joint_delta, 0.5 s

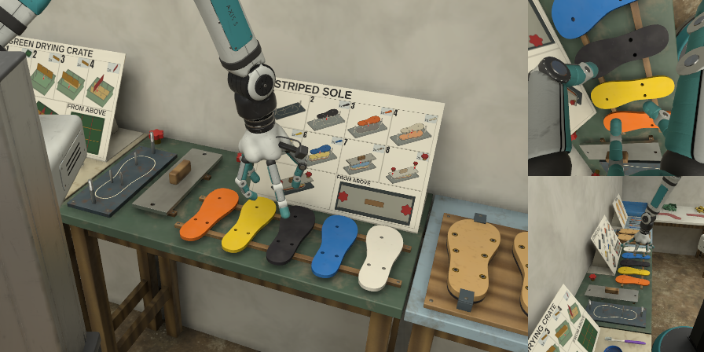R joints 56 40 115 -3 12 -136, 346 -426 144, 11 -18 -98, 12 98 -16, 79, tips 0 -48 147, 111 -36 131, 28 38 147, -28 38 147, -109 -36 132. Torso joints 832. Base. Camera -644 -378 767, 85 -3 -52, -2 -100 1

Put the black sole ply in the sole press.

R536660311529636522501t500500500i502499498m500500500r500500500l497499497 B500500500
